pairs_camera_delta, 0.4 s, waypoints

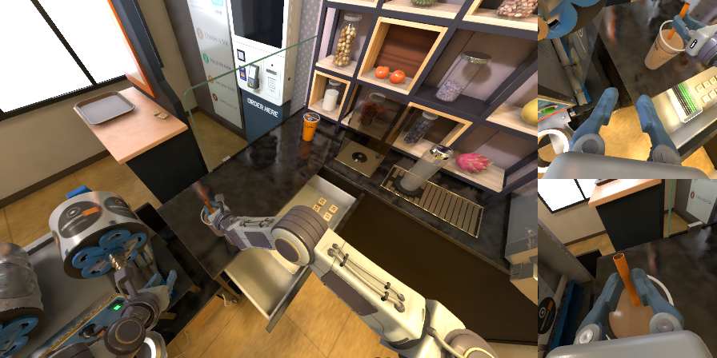R -215 104 680, -67 -33 67, 71 -55 44, 10. L -275 261 485, -13 -11 99, 98 -15 11, 24. Base. Camera 957, 0 -62 -79

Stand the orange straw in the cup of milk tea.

R: position x=+0 y=+0 z=+0 grip=+20 | L: position x=+0 y=+0 z=+0 | base forward=+0 left=+0 turn_left=+0.0
